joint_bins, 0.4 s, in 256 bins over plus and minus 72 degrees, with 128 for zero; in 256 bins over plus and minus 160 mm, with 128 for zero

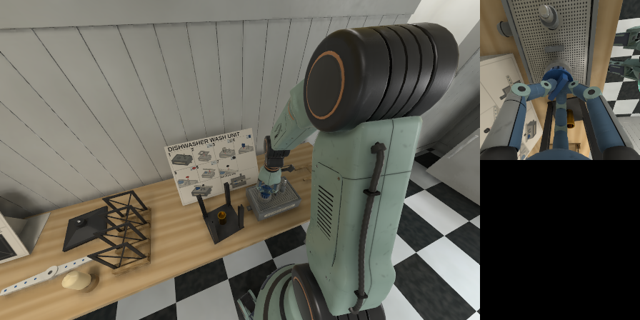R joints 22 13 129 6 31 -162, 333 -136 131, 1 0 -100, -70 71 -1, 3, tips 0 -14 145, 4 6 145, -6 6 143. Torso joints 290. Base. Camera 42 169 724, 61 -35 -71, -50 -86 0

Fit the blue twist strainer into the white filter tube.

128 130 129 129 125 128 58 128 128 128 128 128 128 128 128 128 128 128 128 128
